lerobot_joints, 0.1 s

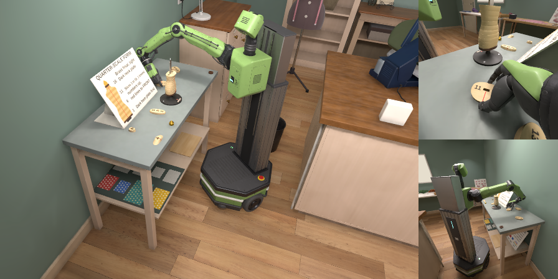R joints -59 124 63 86 79, 384 -441 796, -45 19 -87, 37 93 1, 33, tips 16 13 125, 15 80 125, 6 44 71, -10 40 64. Torso joints 502. Base. Camera 1089 1216 1811, -43 -64 -64, -85 52 6
{"j1.pos": -58.6, "j2.pos": 124.0, "j3.pos": 63.2, "j4.pos": 85.5, "j5.pos": 79.2, "grip.pos": 35, "thumb_x.pos": 15.8, "thumb_y.pos": 13.1, "thumb_z.pos": 124.5, "index_x.pos": 15.5, "index_y.pos": 79.5, "index_z.pos": 125.2, "middle_x.pos": 6.5, "middle_y.pos": 43.5, "middle_z.pos": 71.2, "ring_x.pos": -9.9, "ring_y.pos": 40.2, "ring_z.pos": 63.6, "t1.pos": 502.1, "forward.pos": 0.0, "left.pos": 0.0, "turn_left.pos": 0.0}

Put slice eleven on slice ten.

{"j1.pos": -55.2, "j2.pos": 122.5, "j3.pos": 63.2, "j4.pos": 90.0, "j5.pos": 81.1, "grip.pos": 19, "thumb_x.pos": 16.1, "thumb_y.pos": 25.7, "thumb_z.pos": 123.5, "index_x.pos": 16.3, "index_y.pos": 67.6, "index_z.pos": 124.2, "middle_x.pos": 6.5, "middle_y.pos": 43.5, "middle_z.pos": 68.2, "ring_x.pos": -9.9, "ring_y.pos": 40.2, "ring_z.pos": 60.6, "t1.pos": 502.1, "forward.pos": 0.0, "left.pos": 0.0, "turn_left.pos": 0.0}
